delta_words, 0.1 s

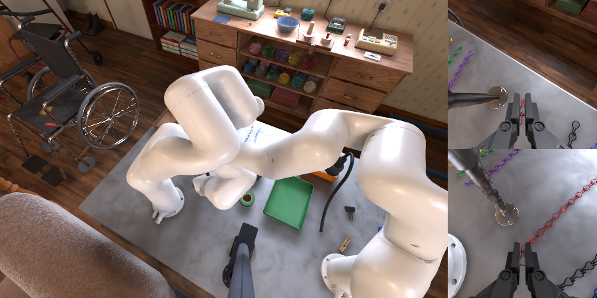R -83 749 338, -32 77 55, 91 8 40, 7. L 62 726 668, -17 79 59, 99 12 12, 6. Camera 795, 0 84 54, 100 0 0

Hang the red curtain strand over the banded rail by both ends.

R right 16 up 29 away 12 tipaway 1 tipright 1 close 7 L right 9 up 59 near 1 tipnear 2 cw 2 close 6
